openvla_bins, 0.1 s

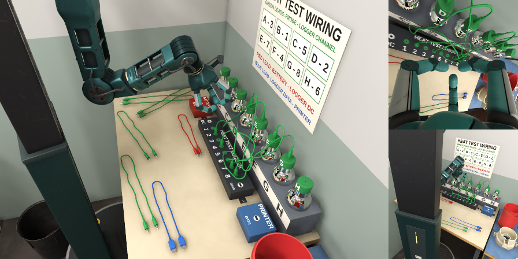R 82 -76 932, 51 72 47, 11 48 -87, 21, tips 0 -19 136, 16 9 137, -16 9 136. Base. Camera 797, 1 -76 -65

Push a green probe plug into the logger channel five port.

121 129 135 112 112 112 37 128 128 128 128 128 128 128 128 128 128 128 128
